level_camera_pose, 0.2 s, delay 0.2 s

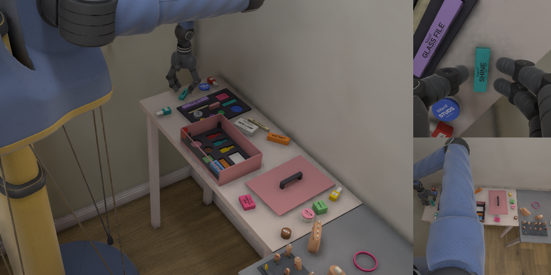R -42 1276 1793, 0 100 0, -93 0 37, 32, tips 0 -28 177, 15 27 178, -15 27 178. Camera 1325, 3 65 76, 100 -4 0
R489819698500600500407500537032t500500500i500500500m500500500

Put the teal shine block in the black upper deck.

R489825698500600500407500537028t500502500i500498500m500498500
